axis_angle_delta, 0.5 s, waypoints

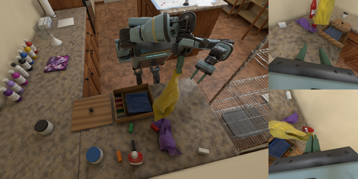R 583 -43 1340, 73 -35 -58, 59 -9 80, 2. L 481 171 1097, 45 -73 -52, -85 -52 0, 40. Base. Camera 932 -287 1763, -57 7 -82, 19 98 -5

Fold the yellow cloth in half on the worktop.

right position: 0.0 0.0 0.0; rotation: -0.45 -0.69 0.57 0.1; gripper: 0.0
left position: -0.9 -5.8 0.5; rotation: -0.20 -0.16 0.97 14.7
